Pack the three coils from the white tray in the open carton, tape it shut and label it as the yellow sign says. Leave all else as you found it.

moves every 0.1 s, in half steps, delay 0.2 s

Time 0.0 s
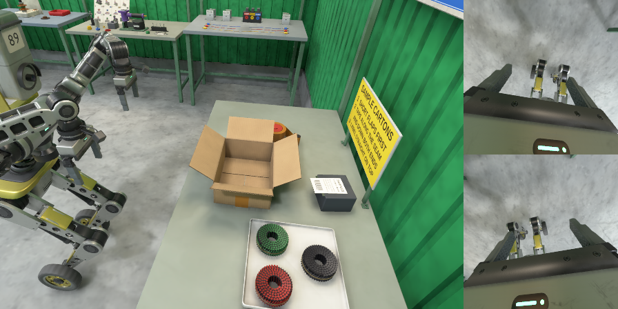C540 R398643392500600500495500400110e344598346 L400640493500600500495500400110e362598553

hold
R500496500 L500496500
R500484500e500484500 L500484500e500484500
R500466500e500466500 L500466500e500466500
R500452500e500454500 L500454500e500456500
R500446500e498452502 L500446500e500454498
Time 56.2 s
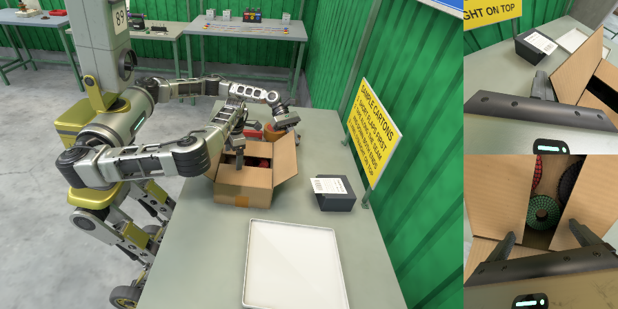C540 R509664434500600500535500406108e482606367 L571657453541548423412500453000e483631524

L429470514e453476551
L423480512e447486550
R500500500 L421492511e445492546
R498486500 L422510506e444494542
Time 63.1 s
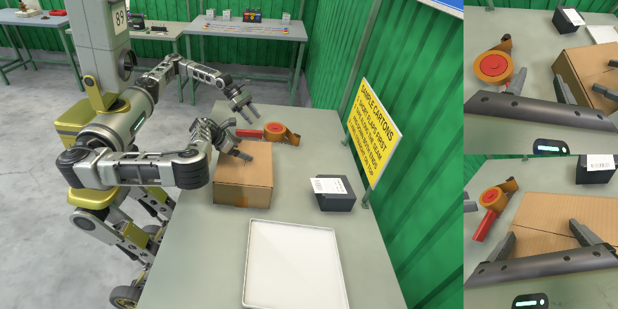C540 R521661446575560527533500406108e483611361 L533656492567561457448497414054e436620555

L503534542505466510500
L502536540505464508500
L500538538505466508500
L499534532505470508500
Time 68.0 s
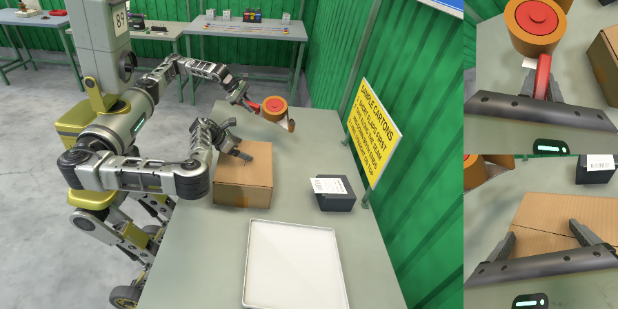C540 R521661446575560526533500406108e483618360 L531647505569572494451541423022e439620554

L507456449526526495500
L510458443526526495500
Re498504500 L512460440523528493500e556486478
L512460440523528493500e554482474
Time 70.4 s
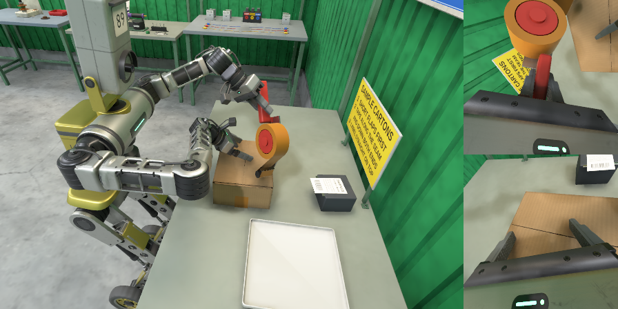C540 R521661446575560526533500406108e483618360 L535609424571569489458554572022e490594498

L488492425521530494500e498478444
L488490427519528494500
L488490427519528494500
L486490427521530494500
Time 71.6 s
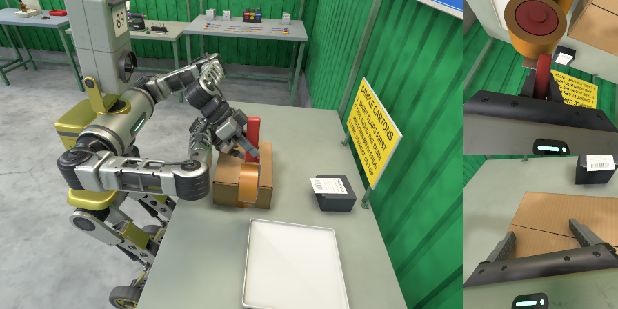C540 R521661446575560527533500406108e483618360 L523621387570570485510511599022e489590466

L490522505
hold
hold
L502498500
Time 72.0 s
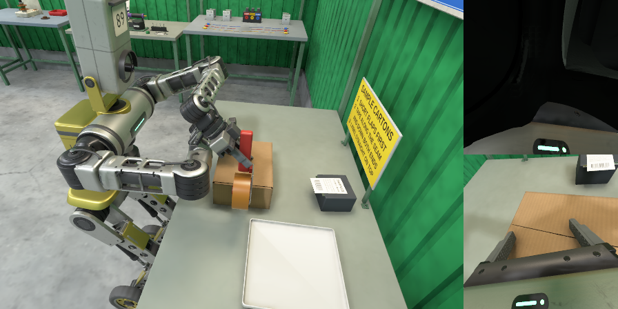C540 R521661446575560527533500406108e483618360 L520628388570571487510509599022e490592467

hold
hold
L501498508
L502498518
L503496528
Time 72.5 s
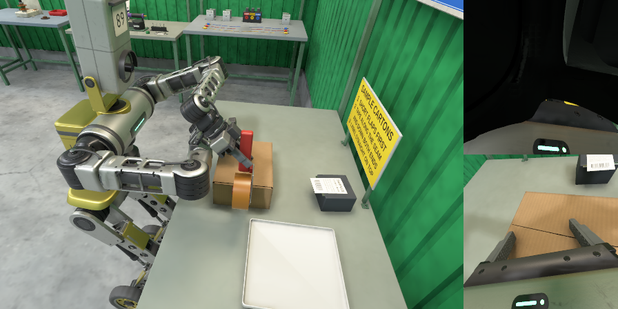C540 R521661446575560527533500406108e483618360 L521628388569571487510509599022e490592467

L503498528
L503498526
L503496524
L502484518
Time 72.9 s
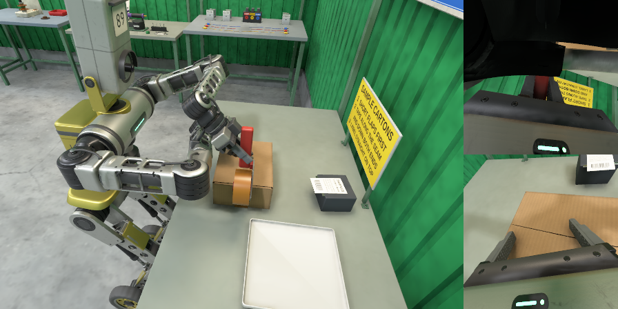C540 R521661446575560527533500406108e483618360 L521627393569571485510511599022e491592473

L501470512
L501458510
L503454510
L503452510
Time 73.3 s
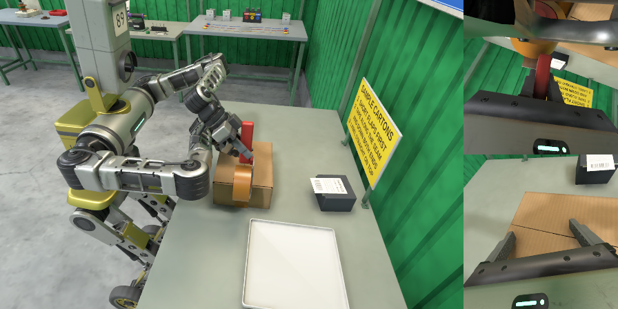C540 R521661446575560527533500406108e483618360 L521623395569571483510514599022e491591475

L502456514508498497500
L503468524502498498500
R496510502 L506482536498498500500
R490500501 L505494542494500501500
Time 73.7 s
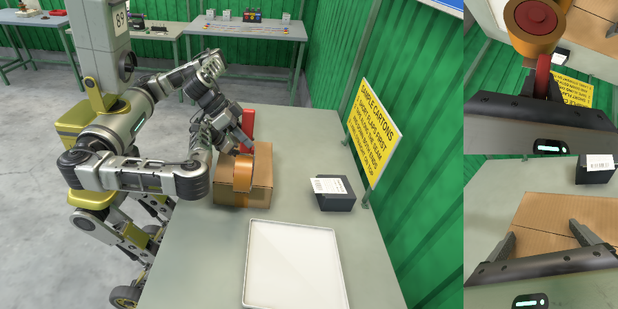C540 R521661446575560527533500406108e483618360 L521614396570570483510514599022e489587477

R480488498498502504500 L505500546494500501500
R464478488498512502500 L505504548498498502500
R449478475498522502500 L505508548500498502500
R444486464498530504500e502484516 L505508544494500501500
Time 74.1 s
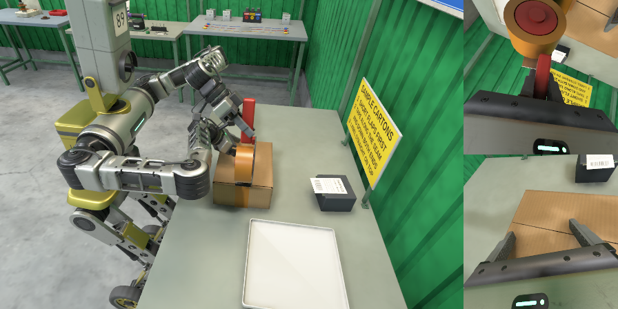C540 R518660445575561525531500405108e483617360 L522611404569569478510522597022e490589488

R445498460498534504500 L505510546492500501500e494512557
R452510463498532504500 L505510550492500503500
R460522468498526504500 L506512554492500503500
R478530480500514502500 L507516562490500503500
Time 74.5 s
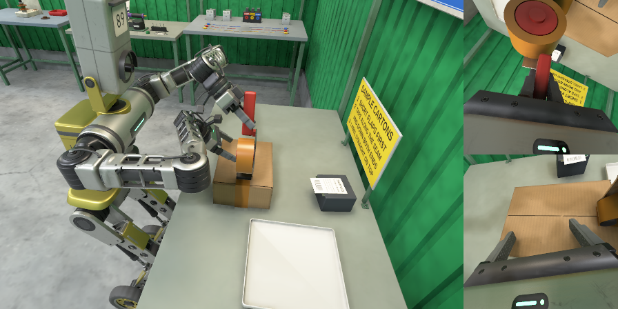C540 R507658438577563508510500401108e483615365 L523612414569567474509527596022e489592500

R493532493 L507520568488500501500
R500522500 L508522572488500501500
L510524573490500503500
L512526573492500503500
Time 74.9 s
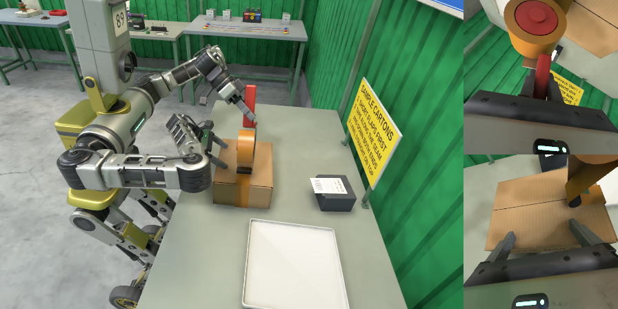C540 R503661434578563501501500400108e484618366 L524612427569564466509538592022e485599517

R500520500499500506500 L512526573494500503500
L510528573494500503500
L510528573494500505500
L510528573496500504500
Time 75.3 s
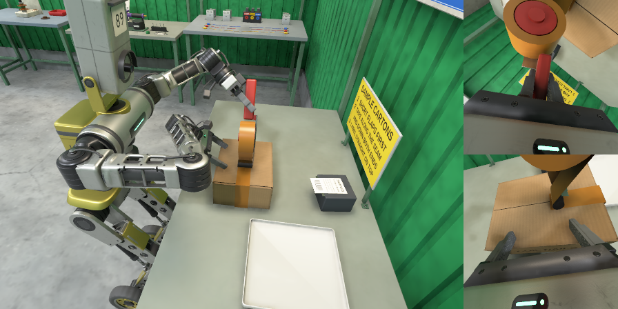C540 R502662435578562500500500400108e484618367 L526614442568560459509549586022e475608533

R502518498 L510526573496500502500
L510526573496500502500
L512526573496500504500
L512526573496500504500
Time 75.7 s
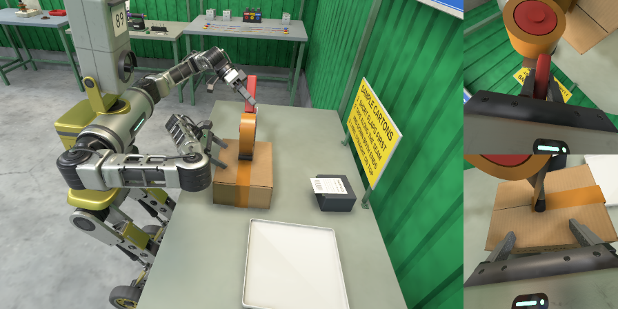C540 R502662434578562500500500400108e484618367 L527617457567556452508559580022e460615545

L510526573494500503500
L510524573494500503500
L510522573494500503500
L510520571494500503500
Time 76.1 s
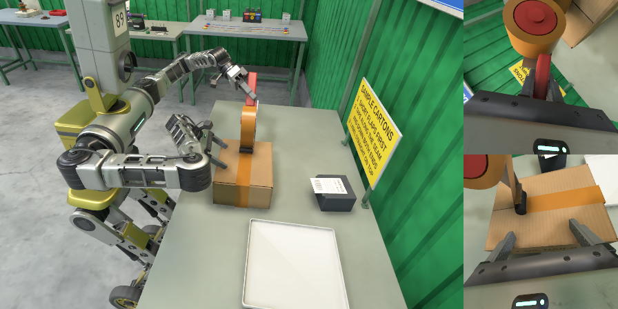C540 R503662434578562500500500400108e484618367 L528619470567552446508567574022e449618551

L510520569494500503500
L511520563494500503500
L510518557494500503500
L508516551496500502500
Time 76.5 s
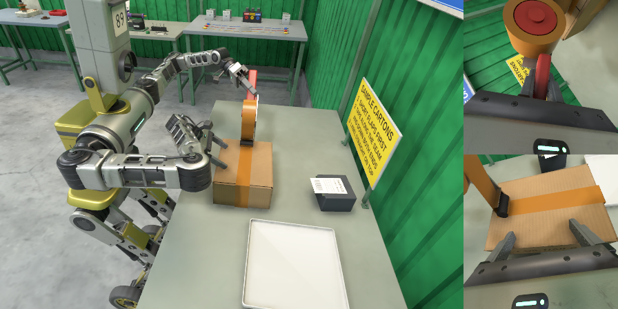C540 R503662434578562500500500400108e484618367 L530622487566547441507574567022e434619555

L507514548496500502500
L507510542498500502500
L506508536498498500500
L504510518
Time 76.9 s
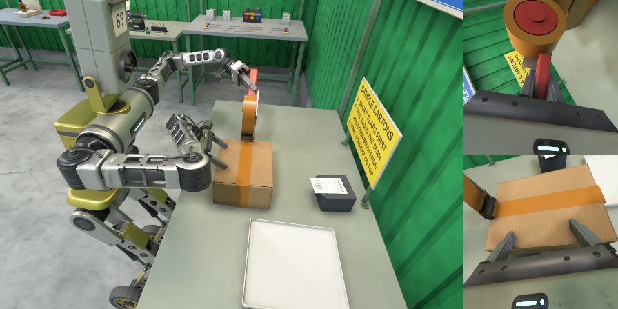C540 R503662434578562500500500400108e484618367 L531624498565544438506579562022e430619555

L502514504
L501520492496500500500
L500522486
L499532488
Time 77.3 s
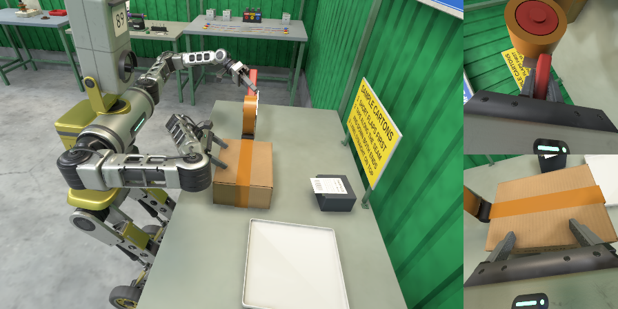C540 R503662434578562500500500400108e484618367 L531628501566544439506578562022e428619556

L499540492
L501540494
L501532492
L498512482500502502500
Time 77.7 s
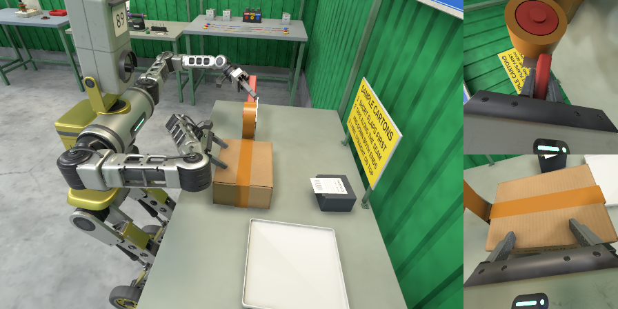C540 R503662434578562500500500400108e484618367 L531636500566545439506577563022e427619556

L497492468510502501500
L497474456518500498500
L496468448522500498500
L497470454520500498500
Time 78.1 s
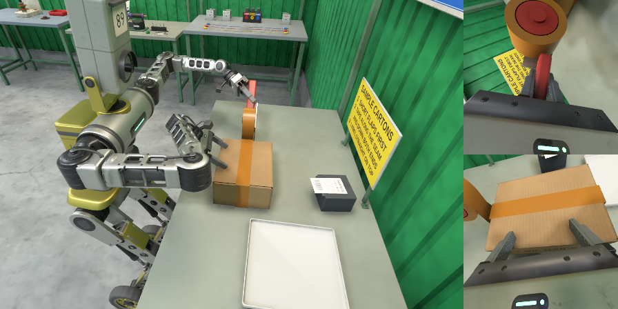C540 R503662434578562500500500400108e484618367 L531638498565549442506573568022e428619556

L498476462514500498500
L499484476
L500492486
hold
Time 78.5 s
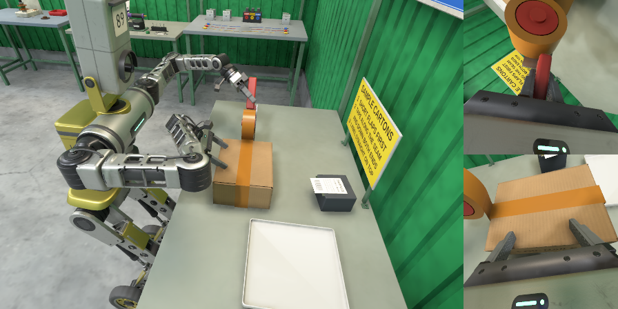C540 R503662434578562500500500400108e484618367 L530633489567558454507556582022e437620554

hold
L502482504496502500500
L505464513500502500500
L512436521510500499500
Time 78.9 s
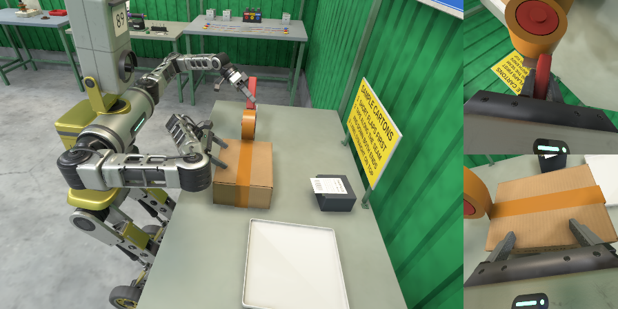C540 R503662434578562500500500400108e484618367 L530631489566559453508556582022e437620554

R498516500 L520416516516498498500e551488484
R494504499 L529412505512490499500e566478477
R490484499e498470500 L532424501504482502500
R488448499502500504500e492426499 L529452507492474505500
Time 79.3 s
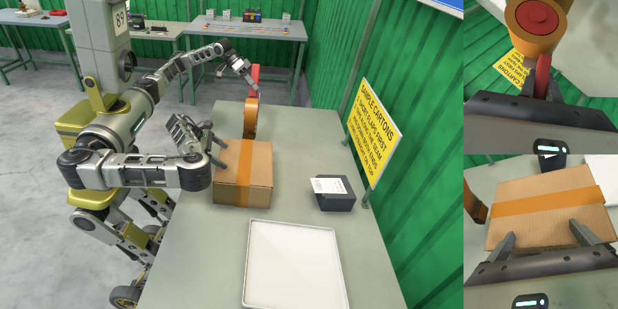C540 R502662434578563500500500400108e484618367 L533618492567562459507549587022e443619553

R486420498506504501489e484398498 L524478516483470508500
R507434491514514500500e486432483 L518498522479468508500
R537460486524520501485e493482469 L516508522479470508500
R556482482528524501500e498510464 L516514522479470510500
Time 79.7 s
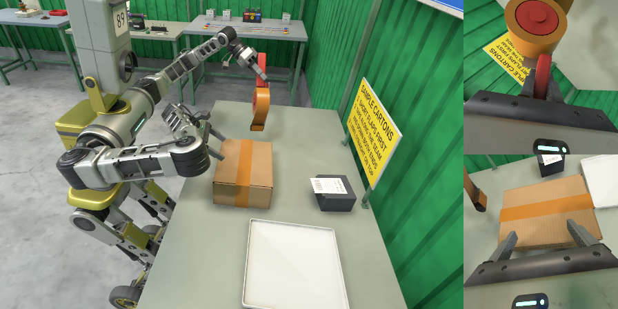C540 R501649433577564500496505400097e481602365 L539610495571563470485555582022e453615549

R560494481528524501489 L515512523479470508500
R560500481528524501500 L513512523477470509500
R560502481528524499489 L515514523477470509500
R562502481528524499500 L515514523477470509500
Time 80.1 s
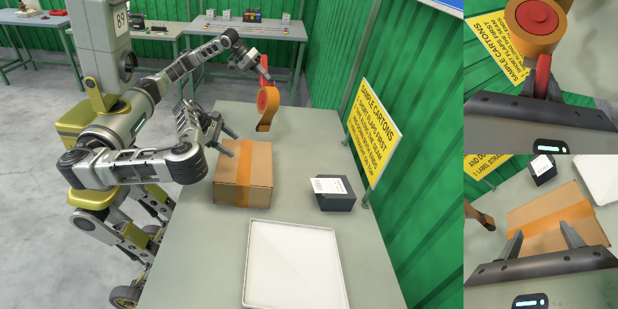C540 R513646430576565500478526406074e481606358 L543613500573564477464565567022e453616549

R562502481528524501491 L513514523477470509500
R562502481528524501500e498518482 L511514523477470509500
R562502481528524499493 L510516521477470507500
R564504481528524499500 L510518519477472507500
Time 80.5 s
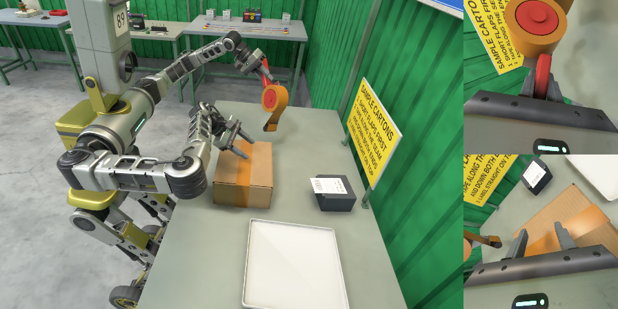C540 R527647426576565500462544419054e481611353 L546617505573566483446571546022e453617549

R566506481528524499495 L508518519477472507500
R568508479528524499500 L506518517477470507500
R568510479528522501500e502524498 L504520518475470507500
R570512478528522501500e502522502 L502522516475472507500
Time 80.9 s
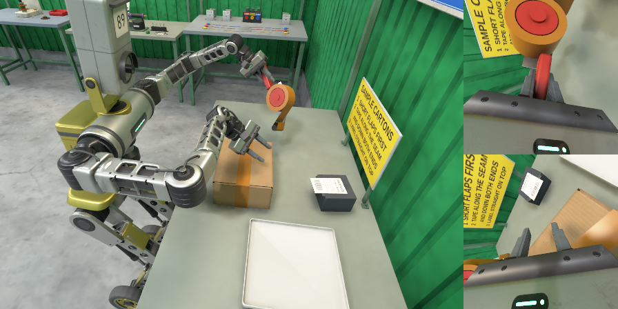C540 R541648421576565500449560438042e481617352 L548621509573568488435573520022e453618549

R570512478530524499500e503520506 L500524514474472505500
R572516478530524499500e505520510 L499528510474472505500
R574516478528524499497 L497528510474472505500
R576516478528524499500 L495528509472474503500
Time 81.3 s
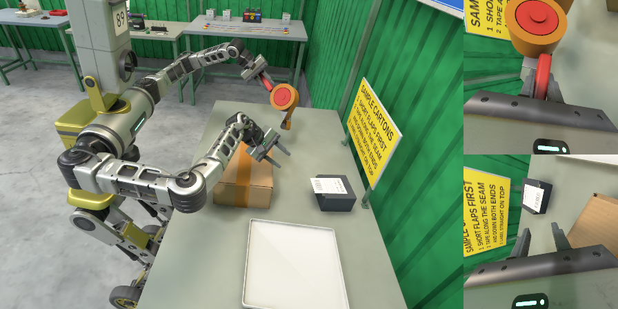C540 R557651417575566501439570463042e482621353 L548627513571570492430571493022e452619550

R574518478528524501500 L493532507472474503500
R566534481526522501500 L491534507472472503500
R557546486524518499500 L488536503474472503500
R538548494516512498500 L486538503472474501500
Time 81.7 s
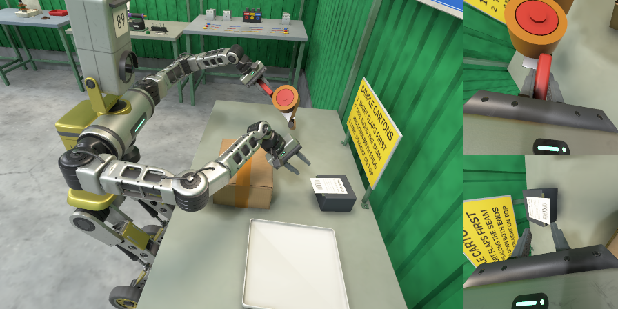C540 R573656412575566501434575489039e483627359 L547635514571571493432564465022e449620551

R518540500508506499500 L484538500472474501500
R504522502 L484538502472474501500
L484540500472474501500
R498500500 L482540500472474501500
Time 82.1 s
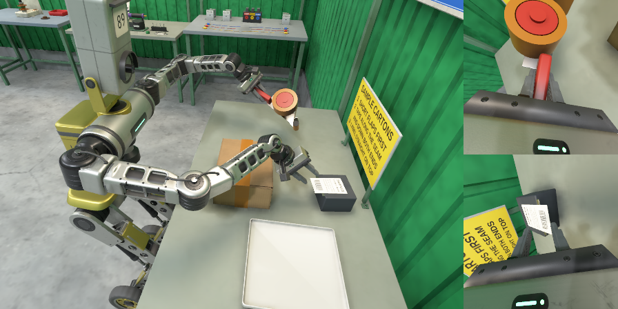C540 R578665411575566502434575499039e483632363 L544644515570571493440554440022e444621553

L484540500472474501500
L484542500472474501500
L484542500474472501500
L485544496474472501500
